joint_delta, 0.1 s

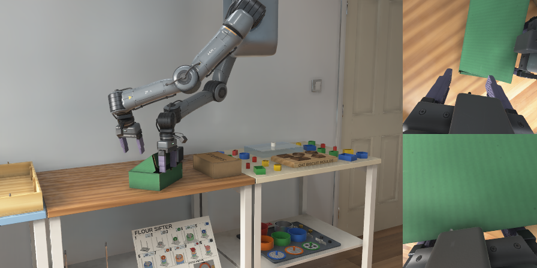R joints 16 -5 -45 63 -33 -75 98, 374 56 86, 0 0 -100, -37 -93 0, 94. L joints 38 4 -16 42 -79 -57 -26, 518 91 173, -13 -32 -94, -93 37 0, 70. Torso joints 740. Base. Camera 211 1791 515, 1 -99 -16, -100 -1 -2

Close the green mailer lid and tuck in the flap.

R504502492488507512499501 L489485481498536504488500 B500500500
